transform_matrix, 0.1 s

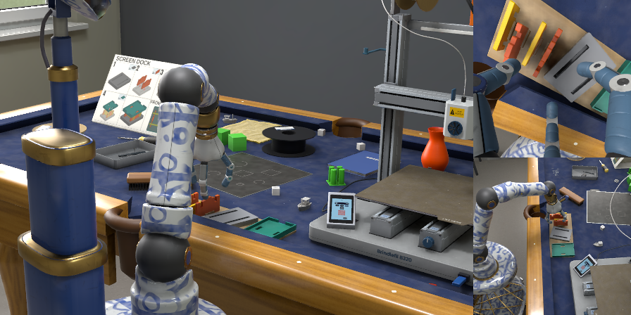R 440 320 103, 16 13 -98, 16 -98 -10, 78, tips 0 -53 147, 38 22 147, -38 22 147. Base. Camera -801 -1188 794, 63 71 -30, 75 -66 1
matrix: 0.974 0.163 0.156 0.440 0.144 -0.982 0.125 0.320 0.173 -0.099 -0.980 0.103; gripper: 0.078; thumb: 0.000 -0.053 0.147; index: 0.038 0.022 0.147; middle: -0.038 0.022 0.147
base: 0.000 0.000 0.000

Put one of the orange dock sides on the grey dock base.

matrix: 0.985 0.156 0.071 0.451 0.151 -0.986 0.065 0.333 0.080 -0.054 -0.995 0.092; gripper: 0.059; thumb: 0.000 -0.045 0.147; index: 0.027 0.016 0.147; middle: -0.027 0.016 0.147
